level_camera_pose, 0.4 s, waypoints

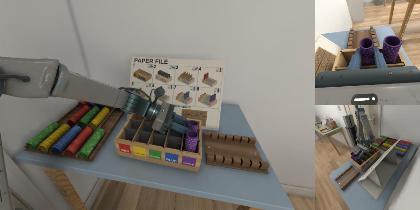R 107 329 369, 91 36 -22, -24 0 -97, 29. Camera 427, 0 54 84, 100 1 0
R527582342591536478476500403029

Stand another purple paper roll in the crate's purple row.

R527582342591536477476499403044
